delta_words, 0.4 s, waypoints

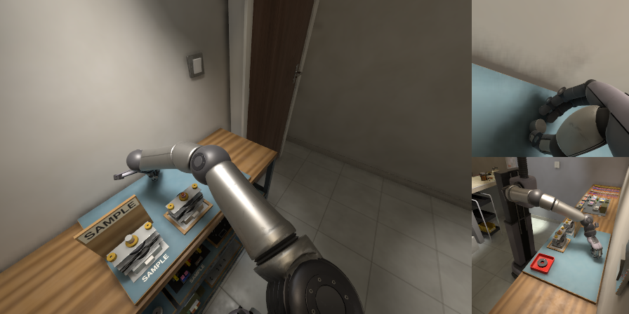R -342 544 479, 0 100 0, -28 0 96, 21, tips 13 24 104, 20 58 105, 5 58 105, -8 34 55. Base. Camera 584, 0 67 74, 100 0 0

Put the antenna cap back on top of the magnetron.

R right 1 down 6 tipaway 0 close 5t500503500i500495500m500495500r500500501 B500500500
